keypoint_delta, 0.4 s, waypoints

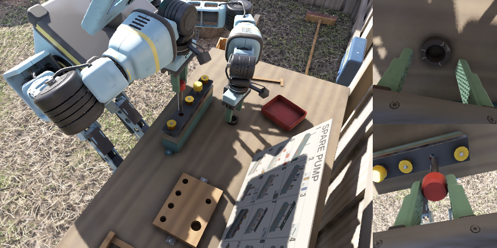R -24 540 598, 0 100 0, -47 0 -88, 31. L 162 738 662, 0 100 0, -62 0 -79, 58. Base. Camera 784, -1 77 64, 100 1 0

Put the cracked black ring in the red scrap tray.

R499552506487501472517501527 L500526500501499500501499500 B500500500
